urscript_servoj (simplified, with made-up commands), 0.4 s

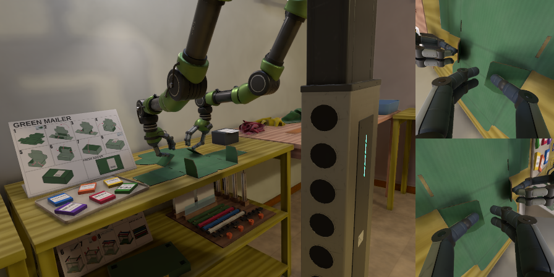R joints -3 22 63 2 -84 -75, 619 -104 62, 14 65 -74, 16 73 67, 20, tips 0 -19 146, 12 18 147, -12 18 147. L joints -10 28 54 2 -81 -75, 628 28 62, 7 -66 -74, -7 74 -67, 20, tips 0 19 145, 12 -18 146, -12 -18 146. Torso joints 754. Base. Camera -368 765 373, 69 -69 -21, -72 -70 -7
right: servoj([-0.0443, 0.3921, 1.0918, 0.0321, -1.4738, -1.3097])
right: rq_move(215)
right: set_thumb([0.000, -0.019, 0.146])
right: set_index([0.012, 0.018, 0.147])
right: set_middle([-0.012, 0.018, 0.147])
left: servoj([-0.1790, 0.4914, 0.9350, 0.0315, -1.4105, -1.3011])
left: rq_move(214)
left: set_thumb([0.000, 0.019, 0.145])
left: set_index([0.012, -0.018, 0.146])
left: set_middle([-0.012, -0.018, 0.146])
set_torso([0.754])
set_base([0.000, 0.000, 0.0000])

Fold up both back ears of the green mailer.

right: servoj([-0.0755, 0.4186, 0.9715, 0.0344, -1.3771, -1.2817])
right: rq_move(217)
right: set_thumb([0.000, -0.019, 0.145])
left: servoj([-0.2080, 0.5328, 0.7864, 0.0336, -1.3007, -1.2755])
left: rq_move(215)
left: set_index([0.012, -0.018, 0.147])
left: set_middle([-0.012, -0.018, 0.147])
